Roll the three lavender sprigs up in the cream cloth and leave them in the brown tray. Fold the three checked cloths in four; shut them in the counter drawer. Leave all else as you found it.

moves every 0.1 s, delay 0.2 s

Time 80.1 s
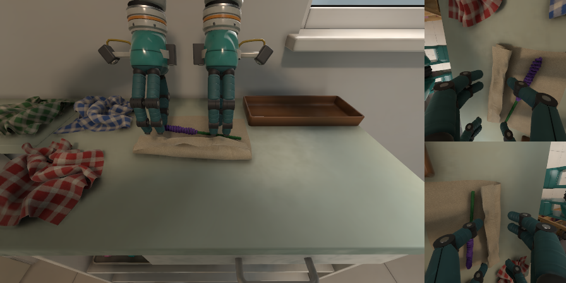C542 R503546315499594465499465406043t500470646i512529647m488530647e562479289 L474545318500594465501535594040t500529645i512471646m488472646e422471288 E500542

R501502520509500500500t500502500i500498500m500498500 L500502521509500500500t500500501i500502500m500501500
R500503523509500500500t500504499i500497499m500497499 L500503524509500500500t500496500i500503500m500503499
R500503524509500500500t500500501i500500501m500500501 L499503525509500500500t500499500i500501500m500501500
R500503523509500500500t500501500i500499500m500499500 L500504525509500500500t500497499i500502500m500503500
R500504522508500500500i500501500m500501500 L500504523509500500500t500501500i500499500m500499500
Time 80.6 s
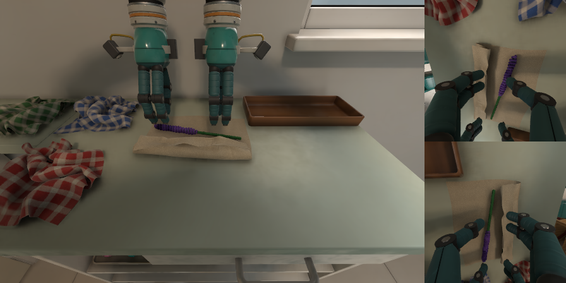C542 R504546325499598480499480402037t500473645i512527646m488527646e561478289 L474545328500598479501521598037t500527645i512473646m488474646e423470289 E500542

R500505517507500500500i500498500m500498500 L500505518507501500500t500497500i500502500m500502500
R500505513507500499500t500501500i500499500m500499500e499497501 L500505515506500500500t500501500i500499500m500500501
R501508509506500500500i500498500 L500508511505500500500t500497500i500502500m500503500
R501511506504500500500i500499500 L500511507505500500500t500501500m500501500
R501514504504500500500i500499500m500499500 L500514505504500500500
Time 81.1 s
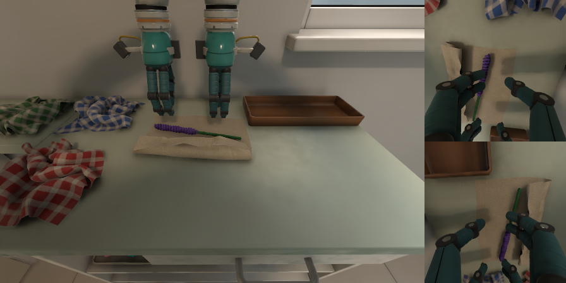C542 R504549335500600494499494400035t500474646i512526647m488526647e559477289 L474548340500600493501507600033t500525645i512475646m488475646e426471289 E500542

R499515503503500500500t500501500 L500515505503500500500i500499501
R500514503502500500500i500499500 L500514503503500500500i500500501
R500511502502500500500m500499500 L500511502
R500508499 L500507499i500501500
R500505497 L500505496
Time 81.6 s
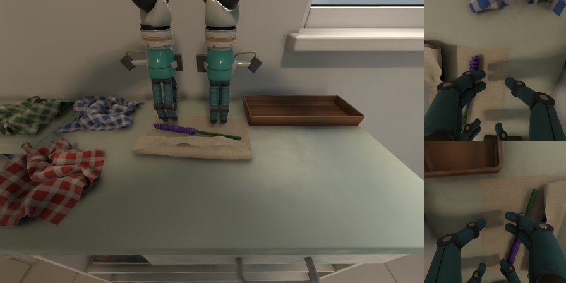C542 R504555338500600500499500400033t500475646i512525647m488525647e558480289 L474555343500600500501500600033t500525645i512475647m488477647e427474289 E500542

R500502497 L499503495e497496499
R500501497 L499502495
R500501497
L500501498
R500500500
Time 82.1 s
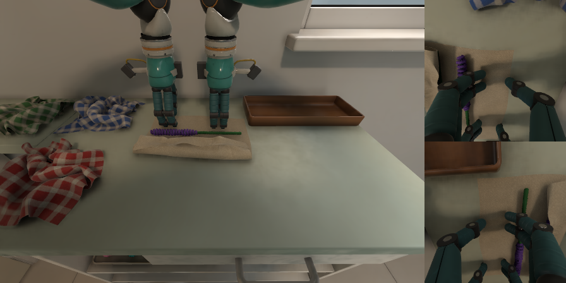C542 R504558337500600502499502400032t500475646i512524647m488524647e559481288 L474557341500600501501499600032t500526645i512476647m488477647e426474289 E500542

hold
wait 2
R500501500 L500501500
R500503500 L500502499
R500504500 L500503498
R500503500 L500503498m500499500
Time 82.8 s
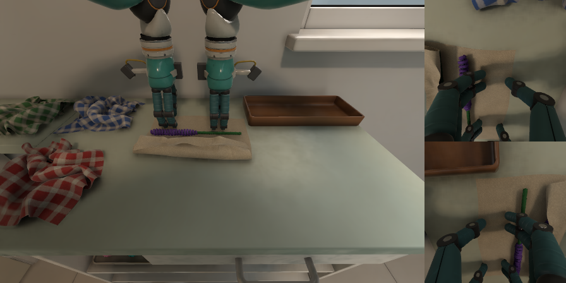C542 R504558337500600501499501400032t500475646i512524647m488524647e559482288 L474558341500600501501499600032t500526645i512476647m488477647e426474289 E500542

L500503499
hold
Lt500499500m500498501
Li500498500
Lt500497501i500501501m500500501
Rt500507498i500496499m500496499 L500503500t500493498i500505499m500504499
Rt500513496i500491498m500491498 Lt500485495i500512497m500511497
Rt500517494i500487497m500487497 Lt500481493i500516495m500515496
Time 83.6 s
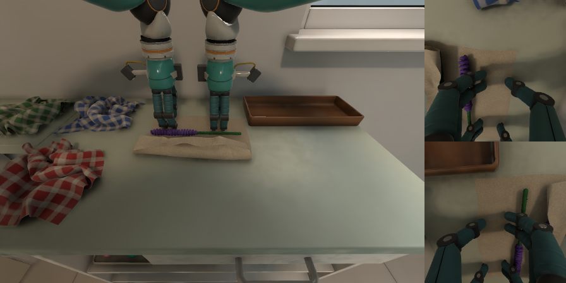C542 R504559337500600501499501400031t500475646i512524646m488523646e559482288 L474558341500600501501499600030t500525645i512477646m488478646e426475289 E500542

Rt500516494i500487496m500487496 Lm500513496
Rt500512496i500489497m500489497 Lt500492498i500508498m500508498
Rt500506499i500493499 Lt500499501i500503500m500503500
R499500500t500487506i500508504m500508504 Lt500503503i500500502m500500502
Rt500488507i500509505m500509505 Lt500504503i500499502
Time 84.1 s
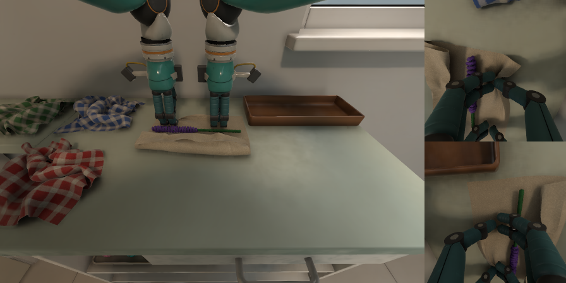C542 R504560337500600501499501400000t500495639i512510642m488509642e559482288 L474559340500600501501499600000t500505639i512493642m488492642e426475289 E500542

R500501500i500507503m500507504 Lm500499502
Rt500499502i500500502m500500502 Lt500500501i500501501m500501501
Rt500507498i500495499m500495499 Lt500495499i500504499m500504499
Rt500517492i500487495m500488495 Lt500492497i500506498m500506498
Rt500524487i500481492m500481492 Lt500486493i500511495m500511495
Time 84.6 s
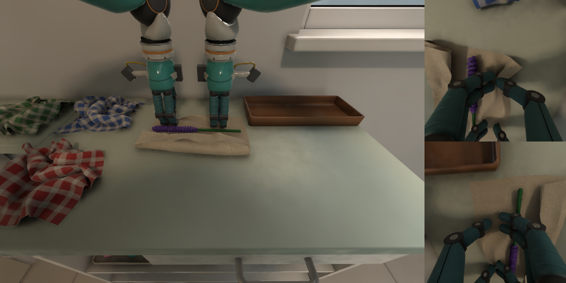C542 R504559337500600502499502400011t500485645i512514646m488514646e559482288 L474558340500600501501499600000t500509642i512492644m488492644e426475289 E500542

R500502500t500520489 L500501500t500486493i500512495m500512495
Rt500513493i500488495m500488495 L500501500t500486493i500512495m500512495
Rt500512493i500489495m500489495 Li500511495m500511495
Rt500512494i500489495m500488495 Lt500489494i500511495m500511495
Rt500513493i500489495 Lt500488493i500511495
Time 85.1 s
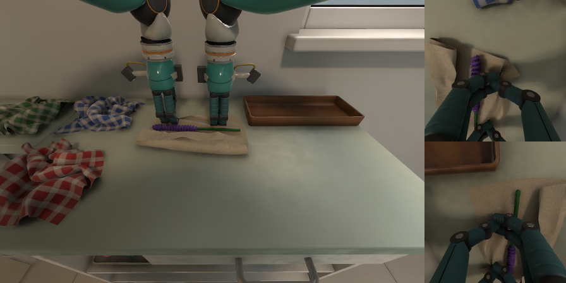C542 R504560337500600501499501400000t500500639i512503643m488504643e559483288 L474559340500600501501499600000t500500639i512499642m488499642e426475289 E500542

Rt500492506i500504504m500504504 Li500511495m500511495
Rt500494505i500502503m500501503
Rt500496505i500501503 Li500511494m500512495
Rt500500502i500498501m500498501
Rt500502502i500497501m500497501 L500502500499500500500t500487492i500511494
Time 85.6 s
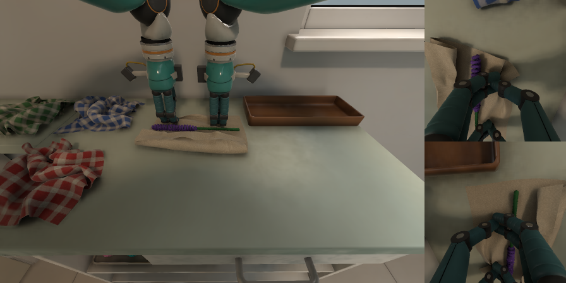C542 R504560337500600502499502400000t500497643i512504645m488504645e559482288 L474558340500600501501499600000t500499640i512500643m488500643e426475289 E500542

Rt500502501 Li500512494
Rt500509496i500493497m500493497
R500503500t500519489i500485492m500485492 Lm500512494
R500500500t500525483i500479488m500479488 L500500500t500486492
R500496501t500524484i500480489m500480489 L500497500
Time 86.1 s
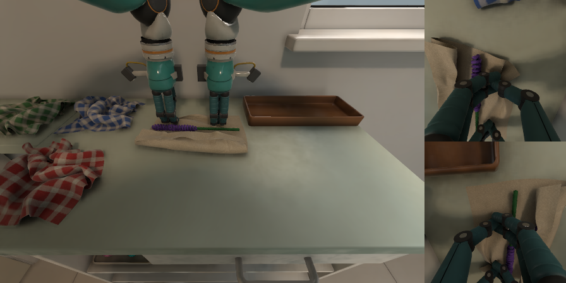C542 R504559337500600502499502400000t500497645i512502647m488503647e559482288 L474558340500600500501500600000t500500640i512501643m488500643e426475289 E500542

R500494501t500515490i500487493m500487493 L500494500
R500494501t500503498i500498498m500497498 L500492499
R501497502t500486502i500513501m500512501 L500492499t500486491i500512493m500512493
R501498503t500493502i500506501m500505501 L499493499
R500498503499500500500t500486502i500512501m500512501 L500494500
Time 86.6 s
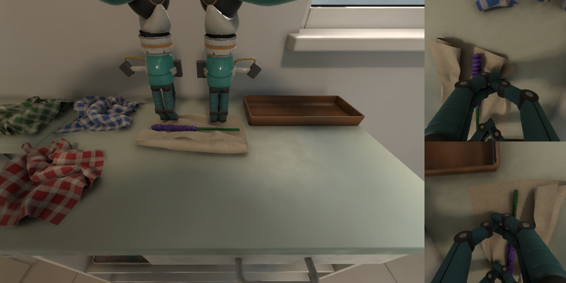C542 R504557337500600502499502400000t500498644i512502646m488502646e559481289 L474556340500600500501500600000t500499640i512501643m488500643e425473289 E500542

R499499503t500495500i500504500m500504500 L500496500
R500499504t500489500i500511500m500511500
R500499504t500498500i500503500m500503500
R500499504499500500500t500490500i500510500m500510500
R500500504t500497500i500504500m500503500
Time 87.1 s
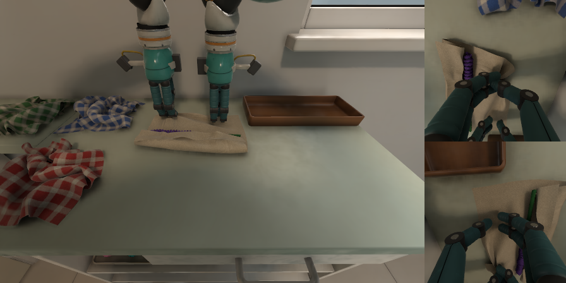C542 R504556339500600501499501400012t500484645i512514647m488514647e558481289 L474553340500600500501500600000t500499640i512501643m488501643e424472289 E500542

R500500503t500490500i500510500m500510500
R500501502
hold
hold
R500500500
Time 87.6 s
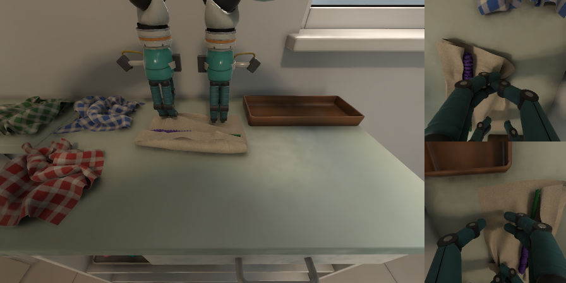C542 R504556341500600500499500400033t500474646i512524647m488524647e555481288 L474553340500600500501500600000t500499640i512501643m488501643e424472289 E500542

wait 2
R500502499
R501504498
R502505497
R501505498
R500505499
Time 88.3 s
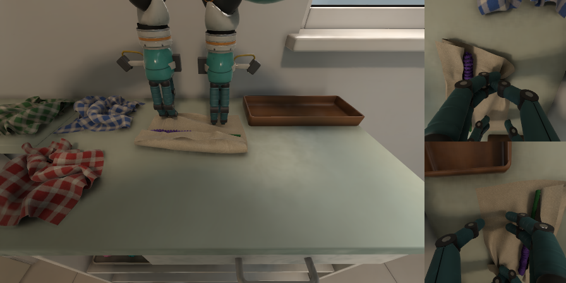C542 R504557340500600500499500400036t500473646i512526647m488526647e556481288 L474553340500600500501500600000t500499640i512501643m488501643e424472289 E500542

R500506499
R500505500
R500504500
hold
hold
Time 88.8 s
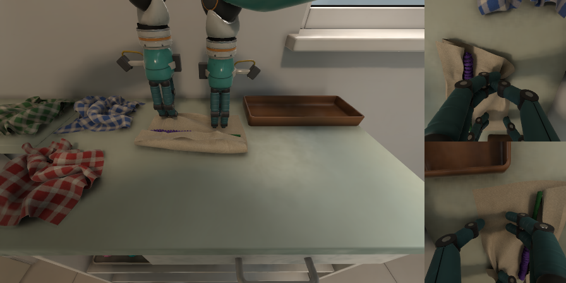C542 R504559340500600500499500400036t500473646i512526647m488526647e556483288 L474553340500600500501500600000t500499640i512501643m488501643e424472289 E500542

Rt500501500
Rt500508498i500495499m500495499
Rt500515495i500489497m500489497
Rt500519493i500485496m500485496
Rt500518493i500485496m500485496
Rt500511497
Rt500502501i500496500m500496500
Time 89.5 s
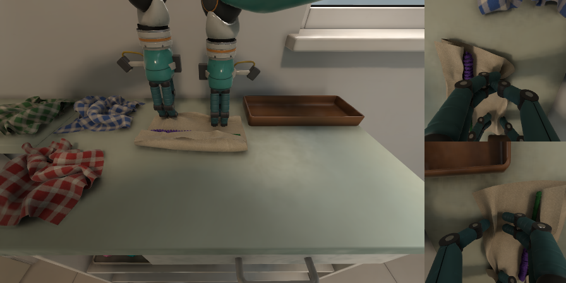C542 R504560340500600500499500400015t500485642i512517644m488517644e556483288 L474554340500600500501500600000t500499640i512501643m488501643e424472289 E500542

Rt500497503i500500501m500500501
Rt500494503i500503502m500503502
Rt500490504i500507503m500507503
Rt500488504i500509503m500509503
Rt500490504i500509503m500509503
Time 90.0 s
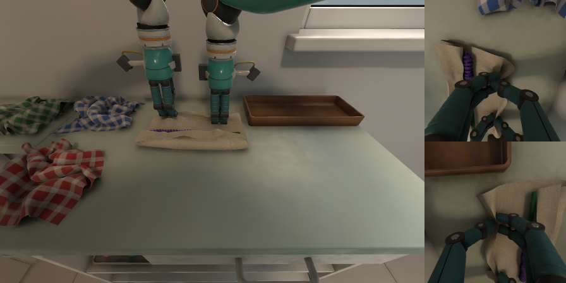C542 R504560340500600500499500400000t500492641i512510643m488510643e556483288 L474553340500600500501500600000t500499640i512501643m488501643e424472289 E500542

Ri500508503m500508503
Ri500504502m500504502
Rt500504499i500497500m500497500
Rt500510496i500492497m500492497
Rt500513495i500490497m500490497
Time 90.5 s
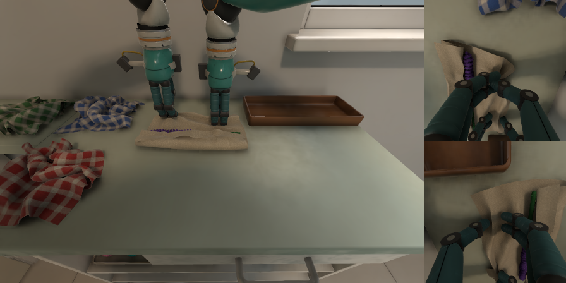C542 R504559340500600500499500400020t500481645i512518646m488518646e556483288 L474553340500600500501500600000t500499640i512501643m488501643e424472289 E500542

Rt500512495i500490497m500490497
Rt500512495i500490497m500490497
Rt500511495i500490496m500490496
Rt500510496i500491497m500491497
Rt500512495i500490496m500489496
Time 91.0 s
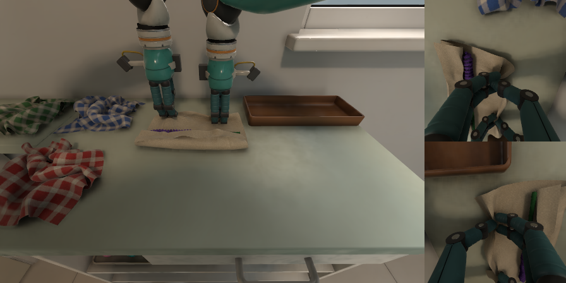C542 R504560340500600500499500400000t500494640i512507643m488507643e556483288 L474553340500600500501500600000t500499640i512501643m488501643e424472289 E500542

Rt500514493i500488495m500487495
Rt500515492i500487494m500486494
Rt500515492i500486494
hold
Rt500516491m500485493
Ri500486493
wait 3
R500497498 L500498499501500500500
R500492496502500500500 L500496498502500500500
R500488494503500500500 L500494496503500500500
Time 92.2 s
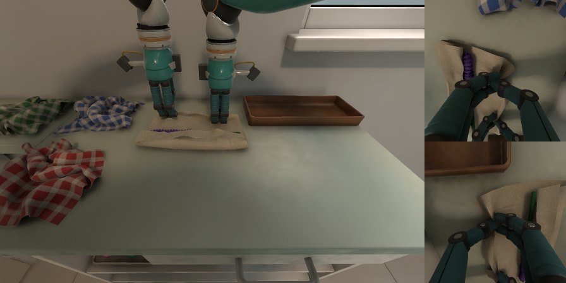C542 R504560339500600500499500400000t500495641i512506644m488506644e556483288 L474553340500600500501500600000t500499640i512501643m488501643e424472289 E500542

R500486492503500500500e515488503 L500493495503500500500
R500484491504500500500 L500492494503500500500
R500484490504500500500 L499493493503500500500
R500486490504500500500 L499493493504500500500
R499488490504500500500 L500493493504500500500m500512494
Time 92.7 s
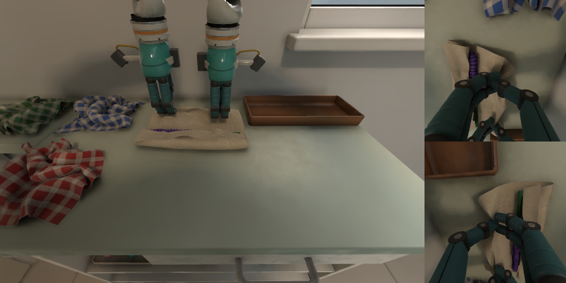C542 R504552335500600506499506400000t500495641i512506644m488506644e563478289 L474549337500600506501494600000t500499640i512501643m488501643e420468288 E500542

R500490489504500500500 L500493491504500500500
R500492488505500500500 L500493490504500500500
R500493487505501500500 L500493488505500499500
R499493487505500500500 L500493487505500499500
R500494487505500500500 L500494486505500500500i500513493
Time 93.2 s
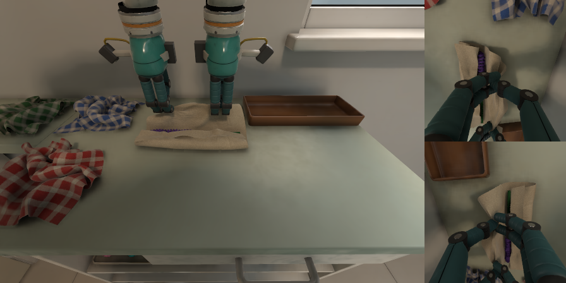C542 R504546329500599515499515401000t500496641i512506644m488506644e570474289 L474546333500599514501486599000t500499640i512501643m488501643e415464287 E500542

R500495488505500500500 L500495487505500501500
R500496490504500500500 L500496489504500500500
R500497492502500500500 L499496492503500500500
R500499496501500500500 L499498495
hold
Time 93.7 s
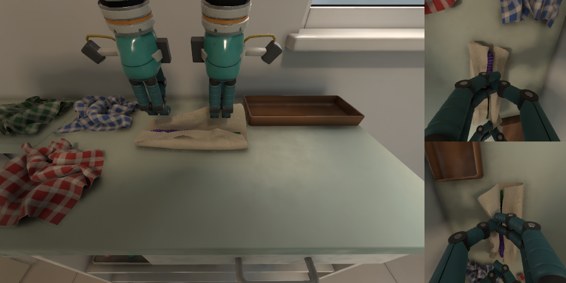C542 R504544323500597524499524403000t500496641i512506644m488506644e575472289 L474542326500597524501476597000t500499640i512501643m488501643e410461285 E500542

hold
Lt500488493i500511494m500510494
Lt500494497i500506498m500505498
Lt500501500i500501500m500500501
Lt500506502i500496502m500495502
Lt500507503i500496502m500495502
Lt500508503i500494502m500493502
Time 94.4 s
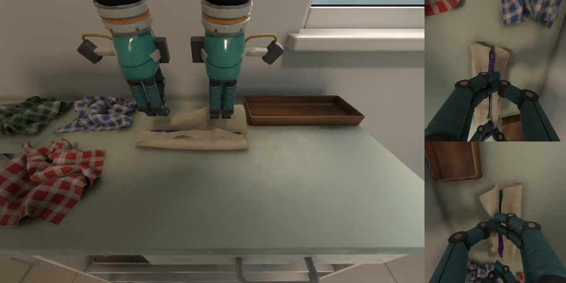C542 R504543323500597524499524403000t500496641i512506644m488506644e575471289 L474542326500597524501476597000t500500641i512500644m488500644e409460285 E500542

L501501500499500500500t500510503i500491502m500491502
L501501499498500500500t500516504i500486503m500485503
L501501499498500500500t500513504i500488503m500488503
L501501499497500500500t500513502i500488501m500487502
L501502499497500500500t500505500i500494500m500494500
L501502498497500500500t500507501i500493500m500493500
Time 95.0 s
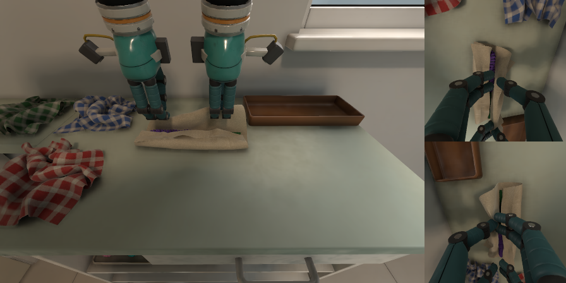C542 R504543323500597524499524403000t500496641i512506644m488506644e575471289 L474543325500598522501478598007t500513644i512489647m488488647e409460285 E500542

L500503498497500500500i500496500
L500503499497500500500t500506501i500494500m500494500
L501503499496500500500t500503500i500496500m500497500
L501503499496500500500t500505500i500494500m500495500
L501503499497500500500t500503500i500497500m500497500
